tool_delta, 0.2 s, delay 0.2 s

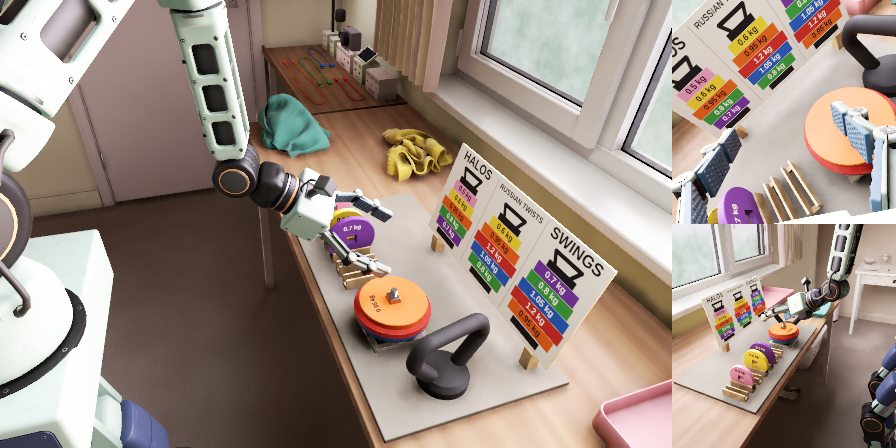R 91 513 645, 84 54 7, -9 27 -96, 108. Base. Camera 1421, 1 59 80, 100 -2 0

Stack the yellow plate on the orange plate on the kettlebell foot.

R482472495484479524500 B500500500
